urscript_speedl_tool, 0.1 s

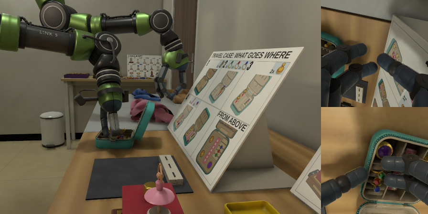R -124 215 625, 0 99 13, -36 -12 93, 16, tips 0 -16 129, 12 16 130, -12 18 130. L 29 118 797, -18 96 -23, 95 23 19, 5, tips 0 12 145, 12 -18 147, -12 -2 143. Base. Camera 1040, 1 20 98, 100 -3 0

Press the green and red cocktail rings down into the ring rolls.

speedl(in_tool([0.005, -0.006, -0.003, -0.18, -0.07, -0.15]), a=5) # right
rq_move(232) # right
set_thumb([0.000, 0.010, 0.001]) # right
set_index([0.000, 0.000, 0.000]) # right
set_middle([0.000, 0.000, 0.000]) # right
speedl(in_tool([0.000, 0.000, 0.000, 0.00, 0.00, 0.00]), a=5) # left
rq_move(245) # left
set_thumb([0.000, 0.000, 0.000]) # left
set_index([0.000, 0.000, 0.000]) # left
set_middle([0.000, 0.000, 0.000]) # left
set_base([0.000, 0.000, 0.00])
